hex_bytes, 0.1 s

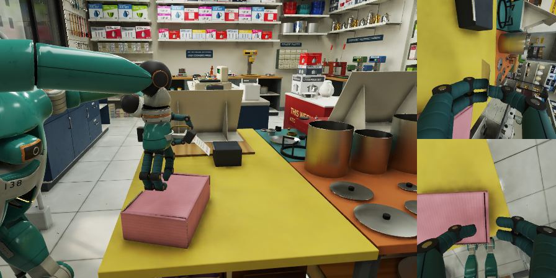R -104 274 557, 3 100 -1, -21 0 -98, 30, tips 0 -24 129, 12 23 131, -12 23 131. L -64 267 919, 86 51 -3, 51 -86 -3, 0, tips 0 9 128, 12 -4 130, -12 -4 130. Base. Camera 1254, 0 29 96, 100 0 0

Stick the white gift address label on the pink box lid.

800800800800800800C3C8008008008008008008008008006DF7F67D58017CC821FFF800800800800800800800800800800800800
